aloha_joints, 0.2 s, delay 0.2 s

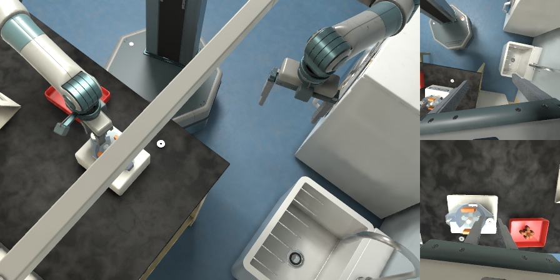R joints 84 9 -90 74 -95 88 92, 668 18 127, -1 0 -100, -44 -90 1, 38. L joints 113 74 -95 107 -79 104 -146, 503 489 335, 1 0 -100, 0 100 0, 128. Torso joints 758. Camera 1070 331 1282, -40 0 -92, -30 94 13
[1.969, 1.290, -1.661, 1.867, -1.383, 1.810, -2.546, 1.00, 1.463, 0.160, -1.571, 1.298, -1.664, 1.527, 1.597, 0.29, 0.758]

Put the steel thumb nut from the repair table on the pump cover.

[1.969, 1.290, -1.660, 1.868, -1.383, 1.810, -2.546, 1.00, 1.496, 0.154, -1.554, 1.320, -1.642, 1.553, 1.571, 0.29, 0.758]
